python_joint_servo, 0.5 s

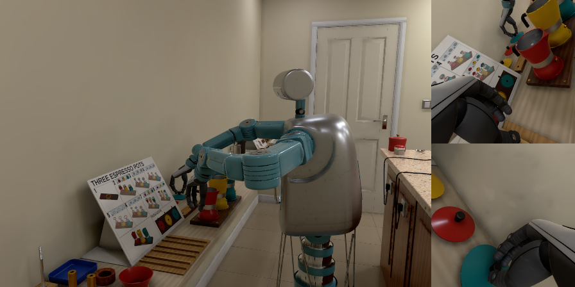R joints 99 26 -116 65 77 -34 38, 681 -172 38, 0 0 -100, 96 27 0, 16, tips 15 32 125, 24 62 126, 7 63 126. L joints 87 84 -84 134 73 -51 19, 416 272 132, 1 0 -100, -82 57 0, 26, tips 15 -26 125, 24 -67 125, 6 -67 126. Torso joints 259. Base. Camera -18 1403 551, 30 -94 -16, -95 -31 0
right.servo_j([1.728, 0.446, -2.024, 1.136, 1.350, -0.587, 0.665])
right.gripper.move(0.016)
right.move_thumb(0.015, 0.032, 0.125)
right.move_index(0.024, 0.062, 0.126)
right.move_middle(0.007, 0.063, 0.126)
left.servo_j([1.520, 1.470, -1.463, 2.342, 1.269, -0.887, 0.340])
left.gripper.move(0.026)
left.move_thumb(0.015, -0.026, 0.125)
left.move_index(0.024, -0.067, 0.125)
left.move_middle(0.006, -0.067, 0.126)
torso.move(0.259)
base.move(0.000, 0.000, 0.000)

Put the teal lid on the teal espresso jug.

right.servo_j([1.719, 0.443, -2.024, 1.129, 1.345, -0.581, 0.666])
right.gripper.move(0.000)
right.move_thumb(0.015, 0.040, 0.123)
right.move_index(0.023, 0.054, 0.125)
right.move_middle(0.007, 0.057, 0.124)
left.servo_j([1.520, 1.471, -1.463, 2.342, 1.269, -0.886, 0.339])
left.move_thumb(0.015, -0.026, 0.124)
left.move_index(0.024, -0.066, 0.125)
